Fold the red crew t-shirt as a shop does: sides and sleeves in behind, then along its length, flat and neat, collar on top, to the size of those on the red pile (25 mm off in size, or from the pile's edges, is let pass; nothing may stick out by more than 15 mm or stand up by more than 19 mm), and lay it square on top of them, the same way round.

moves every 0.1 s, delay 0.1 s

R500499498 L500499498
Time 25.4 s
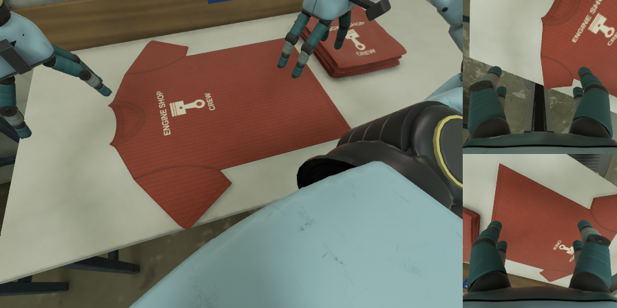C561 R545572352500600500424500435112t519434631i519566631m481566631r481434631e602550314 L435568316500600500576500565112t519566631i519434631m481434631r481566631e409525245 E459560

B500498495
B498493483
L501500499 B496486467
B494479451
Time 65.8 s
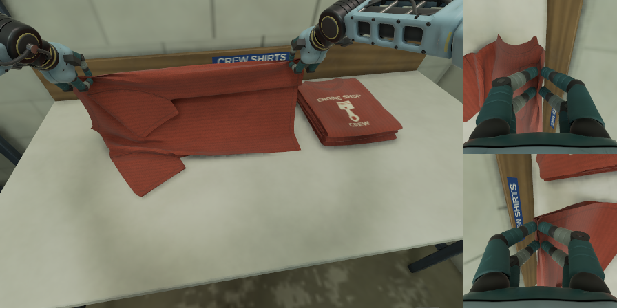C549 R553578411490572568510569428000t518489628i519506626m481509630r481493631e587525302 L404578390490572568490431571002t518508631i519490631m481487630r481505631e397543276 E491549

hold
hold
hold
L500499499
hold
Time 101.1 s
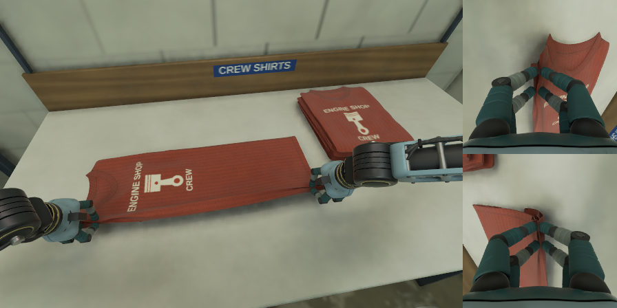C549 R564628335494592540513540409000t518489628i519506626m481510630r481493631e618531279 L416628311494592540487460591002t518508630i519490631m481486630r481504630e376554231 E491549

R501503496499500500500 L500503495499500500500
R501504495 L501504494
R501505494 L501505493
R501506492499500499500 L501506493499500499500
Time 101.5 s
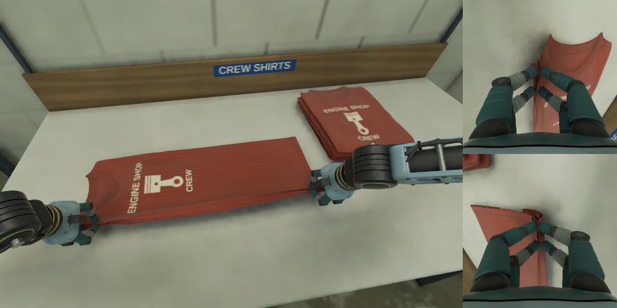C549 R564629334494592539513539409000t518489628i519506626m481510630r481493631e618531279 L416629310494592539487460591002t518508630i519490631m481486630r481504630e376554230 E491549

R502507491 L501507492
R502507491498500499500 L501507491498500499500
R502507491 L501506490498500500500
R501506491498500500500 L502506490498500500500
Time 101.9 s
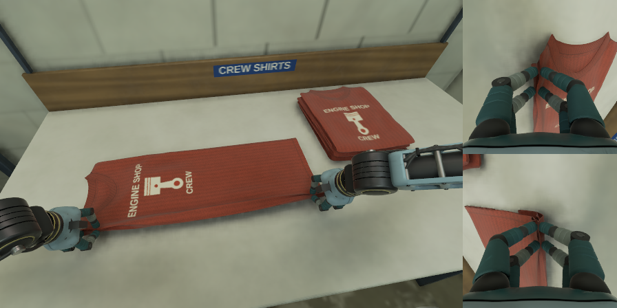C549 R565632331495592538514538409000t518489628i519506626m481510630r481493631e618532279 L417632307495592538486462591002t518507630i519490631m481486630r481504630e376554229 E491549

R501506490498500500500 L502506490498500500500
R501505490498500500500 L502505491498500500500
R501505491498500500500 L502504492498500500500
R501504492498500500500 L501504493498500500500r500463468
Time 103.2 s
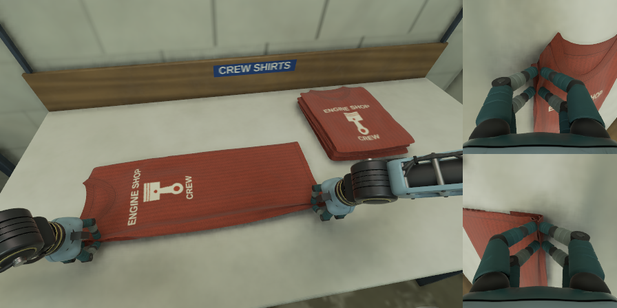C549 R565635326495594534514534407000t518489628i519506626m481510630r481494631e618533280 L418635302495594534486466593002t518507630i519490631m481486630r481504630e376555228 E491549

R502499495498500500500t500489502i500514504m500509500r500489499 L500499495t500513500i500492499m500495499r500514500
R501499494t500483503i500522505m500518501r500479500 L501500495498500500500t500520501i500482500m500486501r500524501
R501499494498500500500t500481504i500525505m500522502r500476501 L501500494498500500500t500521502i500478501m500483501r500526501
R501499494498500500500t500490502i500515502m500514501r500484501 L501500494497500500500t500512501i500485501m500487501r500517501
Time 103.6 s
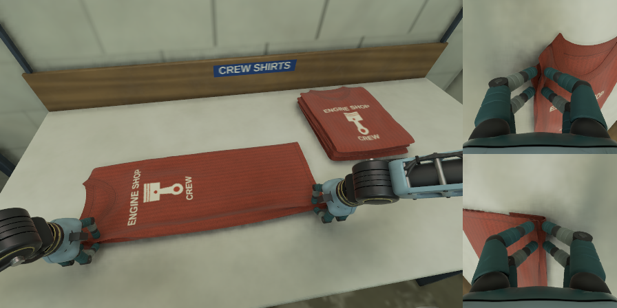C549 R566635325495595532514532406019t518480630i519515629m481516630r481486630e618533279 L418635301496595532486468593017t518518630i519485630m481483630r481514630e376555228 E491549

R502500495497500500500t500497500i500505500m500506500r500494500 L501499495t500503500i500494500m500495500r500506500
R502500495m500501500 L501499495498500500500i500499500
R501500495498500500500t500501500m500499500r500501500 L501499495498500499500r500499500
R501499494498500500500 L501499494498500499500i500501500
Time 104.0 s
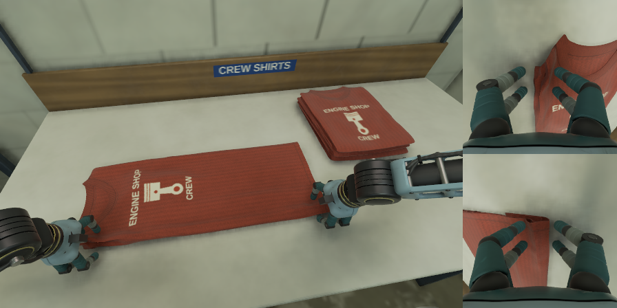C549 R566635324495595529514530406042t518471631i519529631m481529631r481471631e618532279 L418635300496595530486470594042t518529631i519471631m481471631r481530631e376555228 E491549

R501499494498500499500 L501499494498500500500
R501499494498500499500 L501500494498500500500
R501499495498500500500 L500500495497500500500
R502500495498500500500 L500500495
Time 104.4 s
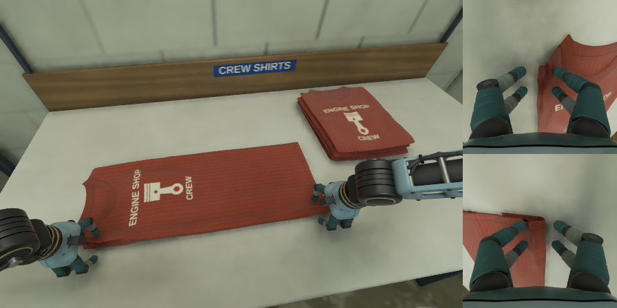C549 R566635322496596527514528405041t518471631i519528631m481528631r481472631e618531279 L418635298496596527486473595041t518529631i519472631m481471631r481529631e376554227 E491549

R502499495498500500500 L500499495498500500500
R501499495498500500500 L501499495498500500500
R501499496 L501500496
R500500497499500500500
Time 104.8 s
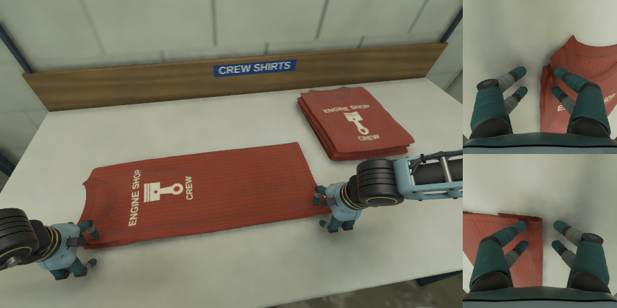C549 R567635320496597525514525404041t518472631i519528631m481528631r481472631e618530278 L418635296496597524485475596041t518529631i519472631m481471631r481529631e376554227 E491549

hold
hold
L500499499
hold
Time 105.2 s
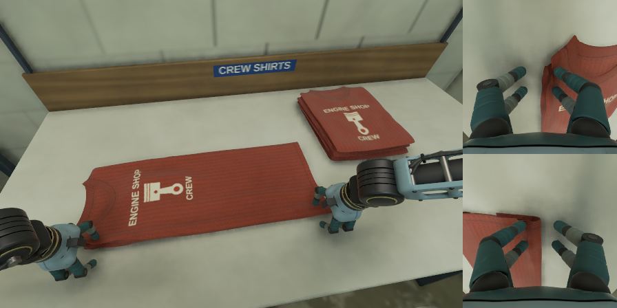C549 R567635320496597524514524404041t518472631i519528631m481528631r481472631e618530278 L418635296496597524485476596041t518529631i519472631m481471631r481529631e376554227 E491549

hold
R501495500t500495499i500505500m500505500r500495500e501499497 L500498499
R501491500499500500500e500496496 L500496500
R500484501t500496500i500504500r500496500e500491494 L500494500501500500500
R499479502498500499500t500499500e499486494 L500493501
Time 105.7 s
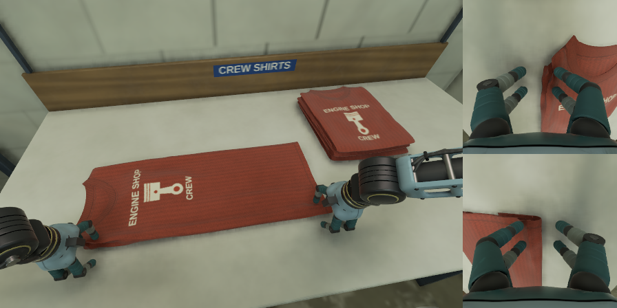C549 R567633320496597523514524404049t518467631i519532631m481532631r481468631e618529277 L418634296496597524485476596041t518529631i519472631m481471631r481529631e376554226 E491549

R499472503498500499500e496483493 L500492503
R499468504497500499500 L500493504502500500500
R498465506496500499500 L501493506
R495465507495500499500 L501494507503500500500
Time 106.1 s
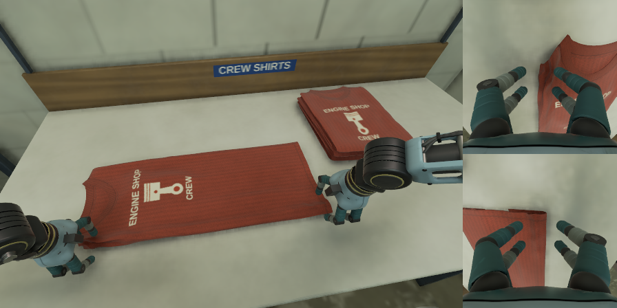C549 R567624321497598521514521403050t518467631i519533631m481533631r481467631e617524274 L418632297496597525485475596041t518529631i519472631m481471631r481529631e376554226 E491549

R492466508495500499500 L501495508
R490467509495500499500 L500496509503500500500
R488467510495500499500 L500497510
R487467509495500500500 L500497511502500501500
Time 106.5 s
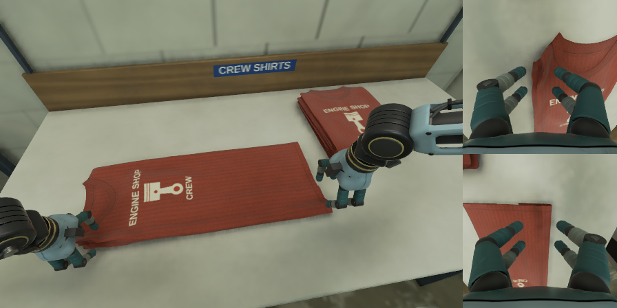C549 R564612324498599515514515402050t518467631i519533631m481533631r481467631e615519273 L419630300496596528485472595041t518529631i519472631m481471631r481529631e376554227 E491549

R488471508495500500500 L500497510502500501500
R490475507 L501498509
R493481505497500500500 L500498506502500500500
R495486503 L501499504
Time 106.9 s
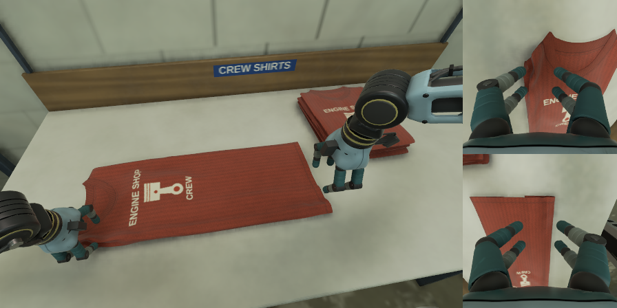C549 R560602327499599510514510402050t518467631i519533631m481533631r481467631e612515275 L419630304496595529486470594041t518529631i519472631m481471631r481529631e376554230 E491549

R497492502 L500499502
hold
hold
hold
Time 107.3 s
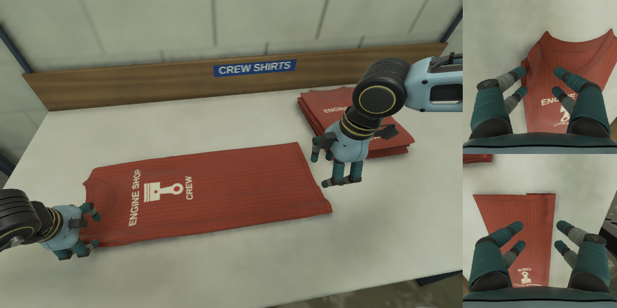C549 R559599328499600509514509401050t518467631i519533631m481533631r481467631e611514275 L419629305496595530486469594041t518529631i519472631m481471631r481529631e376554231 E491549

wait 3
L501500500
L501502501
L500503502501500501500
L500504502
L500505502502500501500
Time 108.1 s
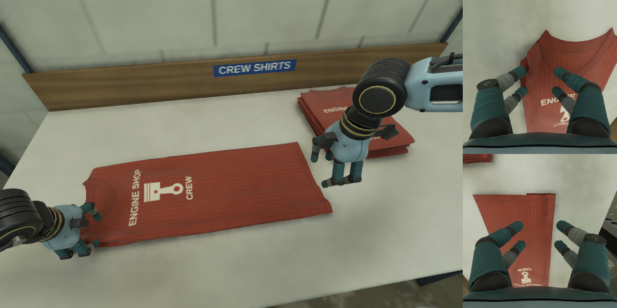C549 R559600328499600509514509401050t518467631i519533631m481533631r481467631e611514275 L419630306496595531486469594041t518529631i519472631m481471631r481529631e376554231 E491549

L500505501
L500506500
L500505500
L500506500
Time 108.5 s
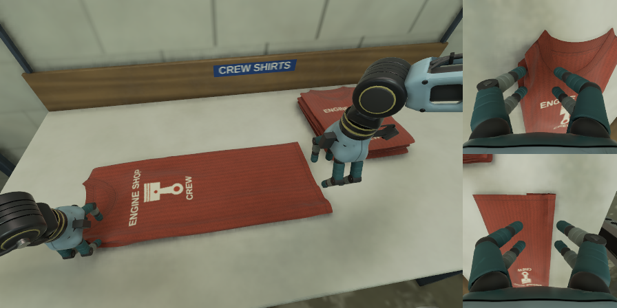C549 R559600328499600509514509401050t518467631i519533631m481533631r481467631e611514275 L419632306495595532486468594041t518529631i519472631m481471631r481529631e376555232 E491549

L500505499
L500506499
L500506499
L501506499
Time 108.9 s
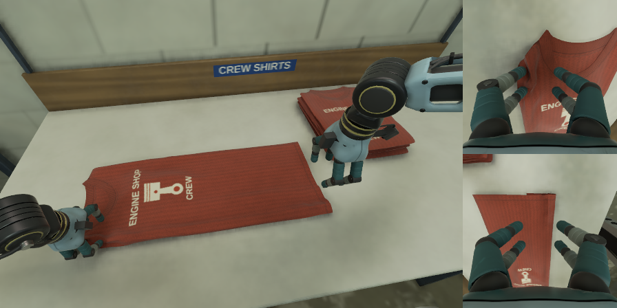C549 R559600328499600509514509401050t518467631i519533631m481533631r481467631e611514275 L418634307495595532486468594041t518529631i519472631m481471631r481529631e376555233 E491549

L501505499e499497504
L500504499
L500498500i500499500e501502499
Lm500499501e500503499
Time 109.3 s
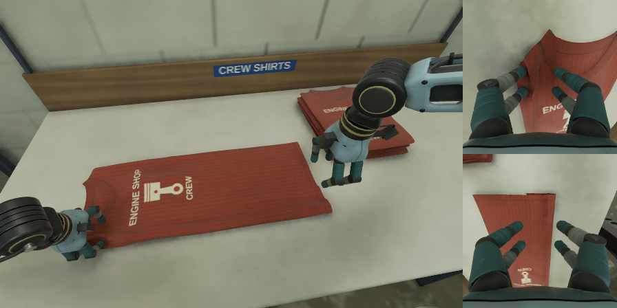C549 R559600328498600509514509401050t518467631i519533631m481533631r481467631e611514276 L419636307495595532486468594040t518529631i519473631m481473630r481529631e376555234 E491549

hold
Lm500499501
hold
hold
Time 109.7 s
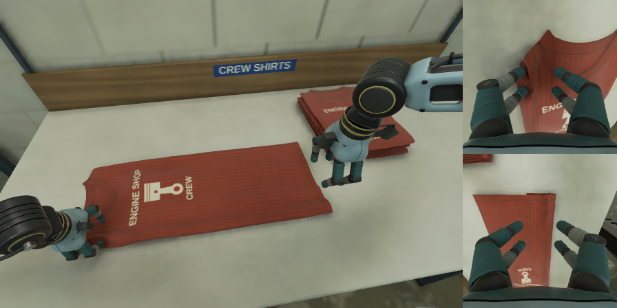C549 R559600328499600509514509401050t518467631i519533631m481533631r481467631e611514275 L419635307495595532486468594041t518529631i519472631m481472631r481529631e376556233 E491549

L500500498
L500500497i500499501
L501500495
L501500494i500499501
L501500494
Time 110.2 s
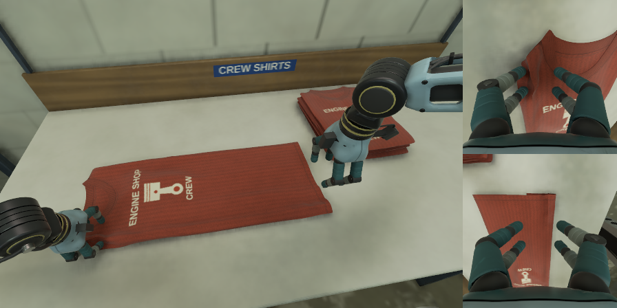C549 R559600328499600509514509401050t518467631i519533631m481533631r481467631e611514275 L419635306495595532486468594041t518529631i519471631m481472631r481529631e376556233 E491549

L501500494m500498500
L501500494i500501499
L501500493m500499500
L501500493
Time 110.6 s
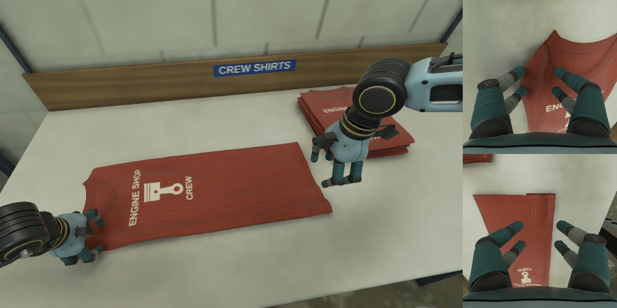C549 R559600328499600509514509401050t518467631i519533631m481533631r481467631e611514275 L419635304495595532486467594041t518529631i519471631m481471631r481529631e376555231 E491549

L501500493500501500500m500501500
L501500495
L501500496
hold
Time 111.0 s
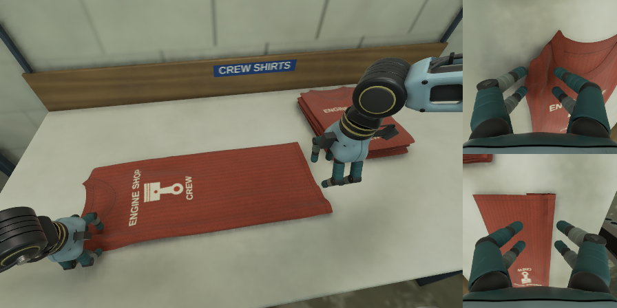C549 R559600328499600509514509401050t518467631i519533631m481533631r481467631e611514275 L419635302495595532487467594041t518529631i519472631m481472631r481529631e376555230 E491549

hold
L500499499
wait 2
L501494499499500500500t500506500i500494500m500494500r500505500
L501489499498501500500
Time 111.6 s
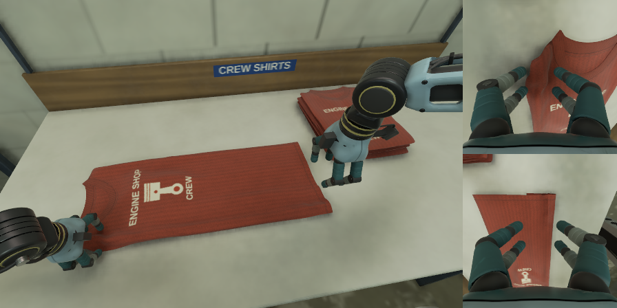C549 R559600328499600509514509401050t518467631i519533631m481533631r481467631e611514275 L419635302495595532487468594041t518529631i519472631m481472631r481529631e376555229 E491549

L503480499496501500500
L504475498494502500500
L506472498493505500500
L507474498493508500500
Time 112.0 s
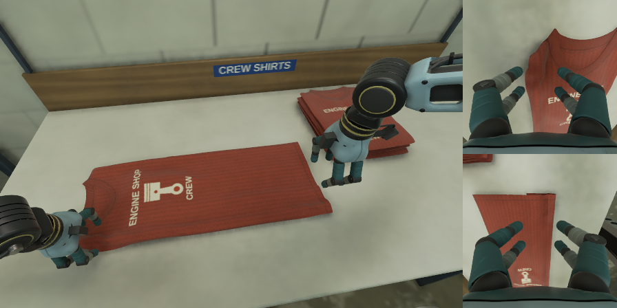C549 R559600328499600509514509401050t518467631i519533631m481533631r481467631e611514275 L420629301496596527488472595052t518534631i519466631m481466631r481533631e376554229 E491549

L509479499493512500500
L510483499493514501500
L513487499493516501500
L516487498494517501500
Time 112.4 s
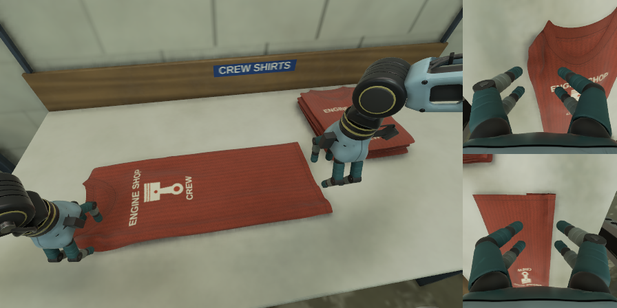C549 R559600328499600509514509401050t518467631i519533631m481533631r481467631e611514275 L423622301498598520502480598052t518534631i519466631m481466631r481534631e376553231 E491549

L520487498494517501500
L523487498494517501500
L525486498494517501500
L527486497494517501500
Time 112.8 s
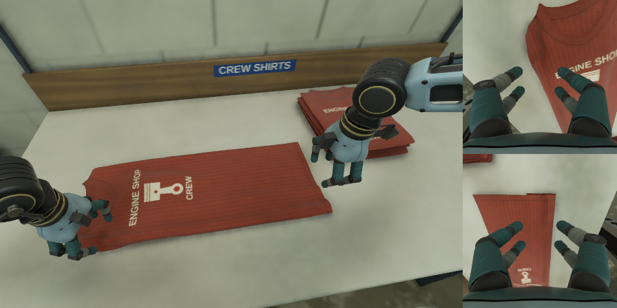C549 R559600328499600509514509401050t518467631i519533631m481533631r481467631e611514275 L430617300500599513522488597052t518534631i519466631m481466631r481534631e377553238 E491549

L529486497494516501500
L530486497494516501500e509494533
L528487498494515501500e509493532
L524488498495513500500e510494527
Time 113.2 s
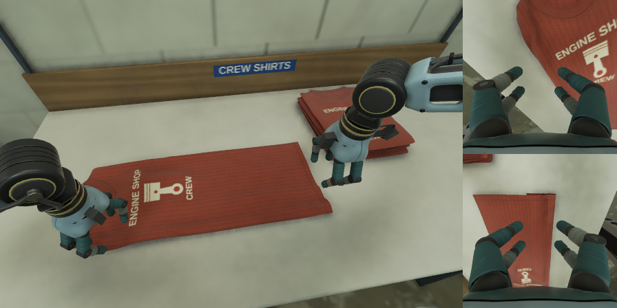C549 R559600328499600509514509401050t518467631i519533631m481533631r481467631e611514275 L440613299500600505541495591052t518534631i519466631m481466631r481534631e379552248 E491549

L519492498496510500500e508497521
L514494497497507500500e507497514
L508496498
hold
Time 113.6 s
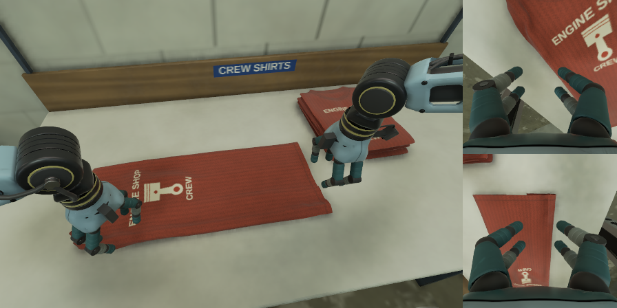C549 R559600328499600509514509401050t518467631i519533631m481533631r481467631e611514275 L446610299500600500551500586052t518534631i519466631m481466631r481534631e382550256 E491549

hold
hold
B501500500
B508500500
B521500500
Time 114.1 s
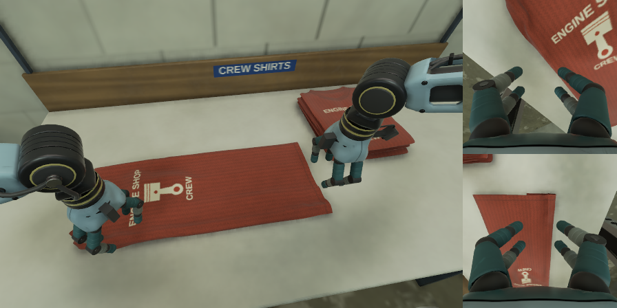C549 R559600328498600509514509401050t518467631i519533631m481533631r481467631e611514275 L447610299500600500552500586052t518534631i519466631m481466631r481534631e383550257 E491549

B535500501
B543500501
B544500501
B537500501
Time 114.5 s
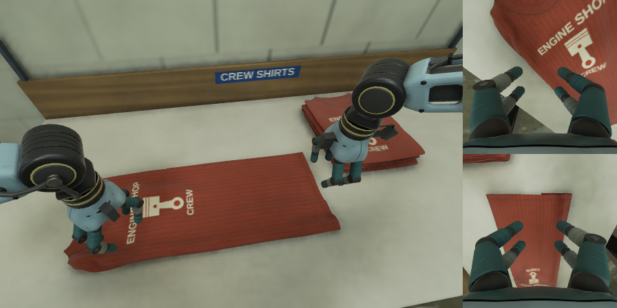C549 R559600328498600509514509401050t518467631i519533631m481533631r481467631e611514273 L447610299500600500552500586052t518534631i519466631m481466631r481534631e383550255 E491549

B525500501
hold
hold
hold
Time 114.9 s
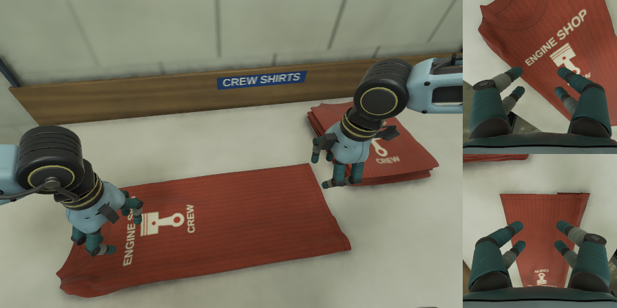C549 R559600327499600509514509401050t518467631i519533631m481533631r481467631e612514273 L447610297500600500552500586052t518534631i519466631m481466631r481534631e383550255 E491549

hold
hold
hold
hold
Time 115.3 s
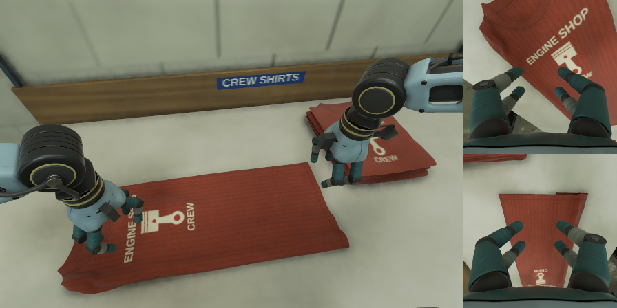C549 R559600328499600509514509401050t518467631i519533631m481533631r481467631e611514275 L447610299500600500552500586052t518534631i519466631m481466631r481534631e383550257 E491549

hold
hold
hold
hold
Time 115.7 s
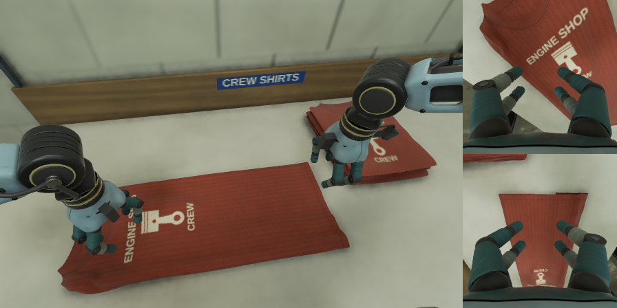C549 R559600328498600509514509401050t518467631i519533631m481533631r481467631e611514276 L447610299500600500552500586052t518534631i519466631m481466631r481534631e382550257 E491549

hold
R501500501501501501500
R502502504503503504500
R503505509507505507500
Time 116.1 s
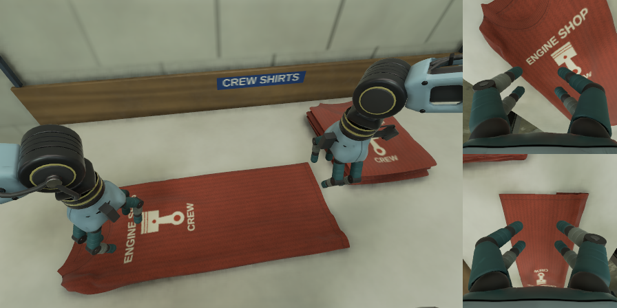C549 R559600328498600509514509401050t518467631i519533631m481533631r481467631e611514275 L447610299500600500552500586052t518534631i519466631m481466631r481534631e383550257 E491549

R504509515510508512500
R504512519513510516500e520521486
R501513522515512521500e523528483
R495513523518513526500e525537481
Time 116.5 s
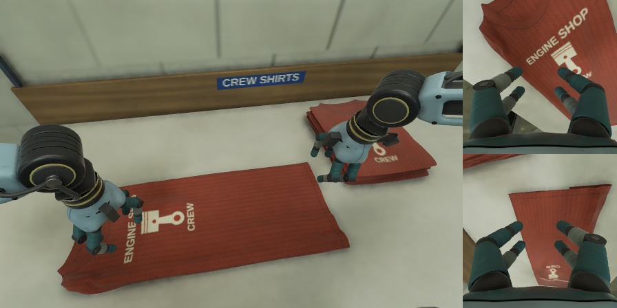C549 R560603334485597521502522402050t518467631i519533631m481533631r481467631e616520272 L447610299500600500552500586052t518534631i519466631m481466631r481534631e383550257 E491549

R483507524520512533500e526545479
R468495526524510541500e524552479
R455477526527507547500e519558482
R448459522530503552500e514565484
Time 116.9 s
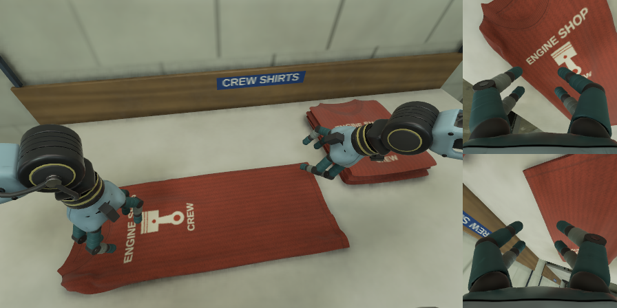C549 R552604344455576547476540411050t518467631i519533631m481533631r481467631e624533266 L446609299500600500552500586052t518534631i519466631m481466631r481534631e382550257 E491549

R448445516535498552500e506571486
R454436509541493547500e499573493
R460435505543490538500e491568503
R460438497540484530500e484558515
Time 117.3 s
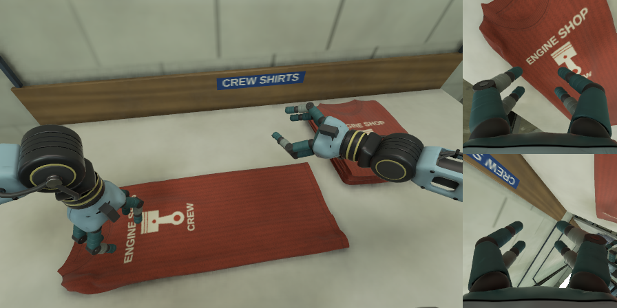C549 R535585351425516565451552430050t518467631i519533631m481533631r481467631e628556261 L446610299500600500552500586052t518534631i519466631m481466631r481534631e382550257 E491549

R453445486536477523500e478548527
R441456470533468516500e473539537
R431471453531460507500e468530545
R424489439529454496500e463519551
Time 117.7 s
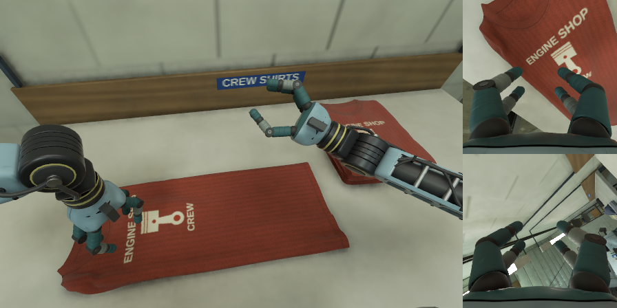C549 R518566345412471538453567442050t518467631i519533631m481533631r481467631e622574268 L446610299500600500552500586052t518534631i519466631m481466631r481534631e382550257 E491549

R424509431528451485500e460507555
R431530429527451474500e457495557
R444550435526454463500e456483556
R462565449527459454500e456473552
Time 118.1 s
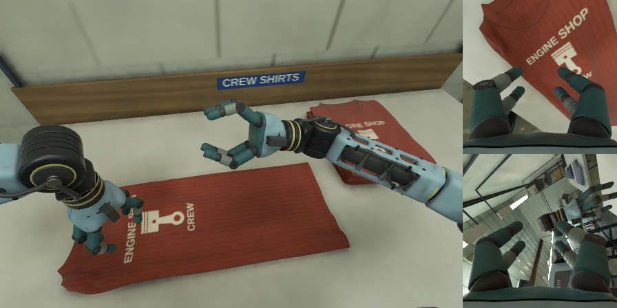C549 R493570321404484477497588453050t518467631i519533631m481533631r481467631e609579285 L447610299500600500552500586052t518534631i519466631m481466631r481534631e383550257 E491549

R481574469529467447500e457465547
R499575492531475443500
R514568514532484443500
R525554532533491445500
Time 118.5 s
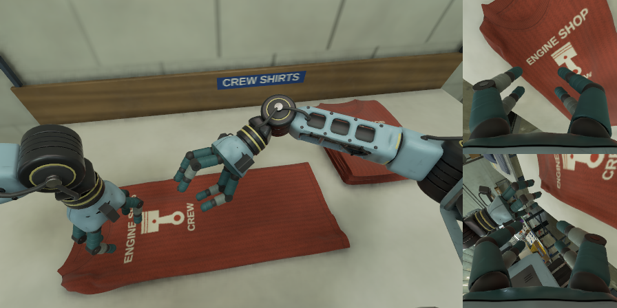C549 R486596310430549448561579492050t518467631i519533631m481533631r481467631e595569301 L447609299500600500552500586052t518534631i519466631m481466631r481534631e383550257 E491549

R532539545534497450500
R534523551533502456500
R533510551531504463500
R529500546527505471500
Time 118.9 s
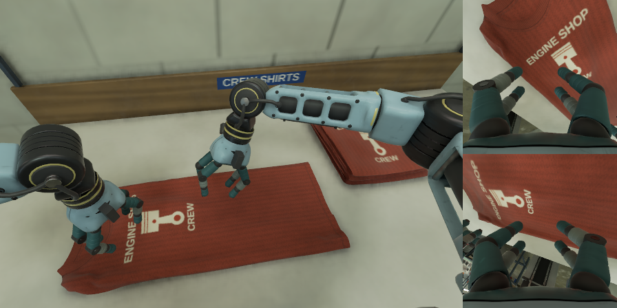C549 R498611326474593474594531516050t518467631i519533631m481533631r481467631e583555309 L447609298500600500552500586052t518534631i519466631m481466631r481534631e383550257 E491549

R524495536521505478500
R517493525515504485500
R509495513509502491500
hold
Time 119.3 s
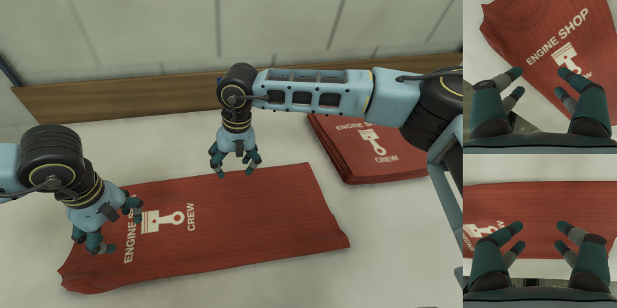C549 R506610339498600498599502515050t518467631i519533631m481533631r481467631e578546311 L447609298500600500552500586052t518534631i519466631m481466631r481534631e383550257 E491549

hold
hold
R498501499t500499500i500501500m500501500r500499500 L505500499500502500500
R495503499 L510501498500505500500
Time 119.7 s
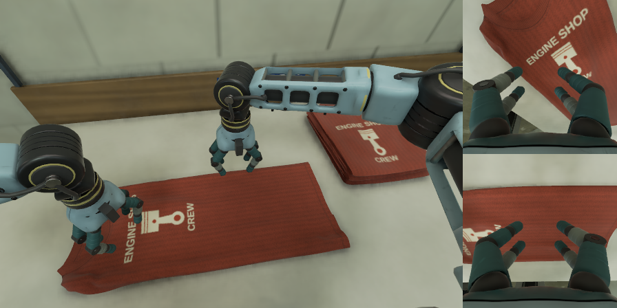C549 R507609340501600500599500515050t518467631i519533631m481533631r481467631e577545311 L447609298500600500552500586052t518534631i519466631m481466631r481534631e383550256 E491549

R491505500 L518503498500508500500
R488507500 L524505498500511500500
R484509500 L530506497500514500500
R482510500 L534507497500517500500
